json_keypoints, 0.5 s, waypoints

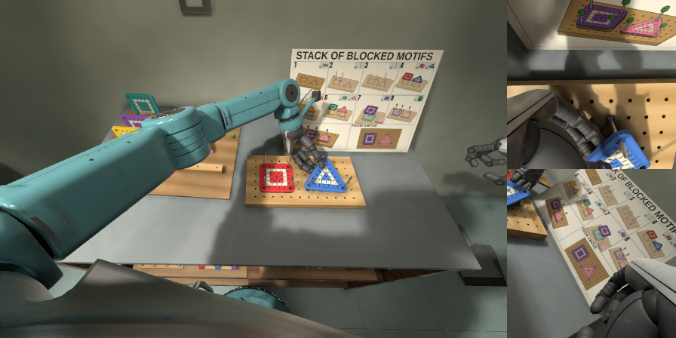R 556 -452 121, 8 9 -99, 71 69 12, 9, tips 18 30 107, 18 64 107, 7 43 74. L 520 -81 66, -52 -79 -32, -15 -28 95, 14, tips 15 -32 125, 23 -61 126, 6 -61 125. Base. Head 14 55. Camera 158 17 522, 56 14 -82, 24 -97 0
{"right": {"points": [545.9, -462.7, 240.5, 545.5, -462.0, 119.6, 566.4, -441.7, 123.2], "thumb": [17.7, 29.5, 106.5], "index": [17.7, 64.4, 107.4], "middle": [6.6, 43.4, 73.9]}, "left": {"points": [582.8, 14.4, 104.0, 517.5, -85.5, 82.4, 522.7, -76.0, 50.0], "thumb": [15.0, -32.1, 124.7], "index": [23.4, -61.4, 125.8], "middle": [6.1, -61.3, 125.2]}, "base": [0.0, 0.0, 0.000], "head": [0.244, 0.960]}

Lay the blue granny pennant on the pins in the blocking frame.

{"right": {"points": [546.1, -462.5, 240.6, 545.6, -461.8, 119.7, 566.6, -441.4, 123.3], "thumb": [17.6, 29.5, 106.6], "middle": [6.6, 43.7, 73.5]}, "left": {"points": [598.3, 36.1, 143.2, 532.5, -64.8, 125.0, 538.8, -53.0, 85.2], "thumb": [15.0, -28.3, 124.7], "index": [23.4, -65.2, 125.8], "middle": [6.1, -65.2, 125.1]}, "base": [0.0, 0.2, 0.000], "head": [0.243, 0.960]}
